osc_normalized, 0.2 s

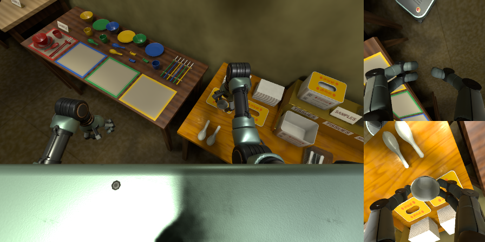R 518 -205 149, 0 0 -100, 88 47 0, 49, tips 0 -34 146, 12 33 146, -12 33 147. L 364 361 147, 0 0 -100, -55 84 0, 23, tips 0 21 130, 12 -19 131, -12 -19 131. Base. Head 0 65. Camera 114 1 834, 42 0 -91, 0 -100 0

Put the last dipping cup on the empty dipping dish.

[0.000, 0.000, 0.000, 0.000, 0.000, 0.000, 0.45, 0.000, 0.000, 0.000, 0.000, 0.000, 0.000, 0.000, 0.000, 0.000, 0.001, 0.002, -0.001, 0.000, 0.000, 0.000, 0.64, 0.000, 0.000, 0.000, 0.000, 0.000, 0.000, 0.000, 0.000, 0.000, 0.000, -0.006, -0.003, 0.000, 0.000]
